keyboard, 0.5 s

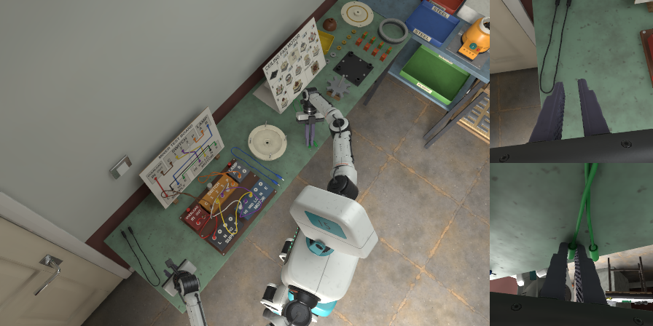R 412 1808 876, 9 77 -64, 99 0 14, 11. L -224 1636 222, -38 87 32, 63 -1 78, 20. Base. Camera 1825, 4 92 39, 100 -5 0

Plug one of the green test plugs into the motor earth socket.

R> d1 r47 e3 j1 x11 L> x1
